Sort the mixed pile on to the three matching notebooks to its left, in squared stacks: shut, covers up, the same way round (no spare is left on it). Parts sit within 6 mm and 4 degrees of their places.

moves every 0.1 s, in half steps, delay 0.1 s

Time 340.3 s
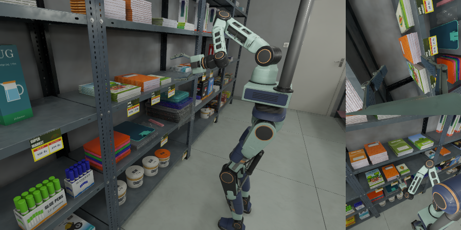C522 R507544532417528548524596486124e575473568

R500500500500500500500
hold
hold
hold
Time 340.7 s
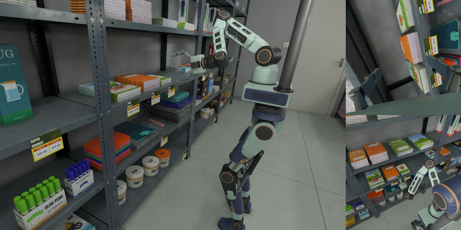C522 R507544531417527548524596486138e575473568

hold
hold
hold
hold
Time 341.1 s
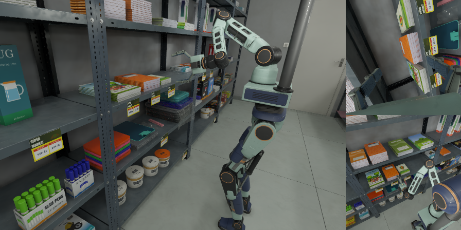C522 R507544531417527548524596486138e575473568

hold
hold
hold
hold
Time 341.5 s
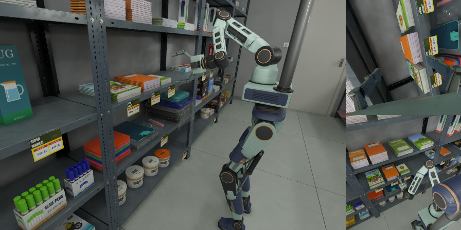C522 R507544531417527548524596486138e575473568

done
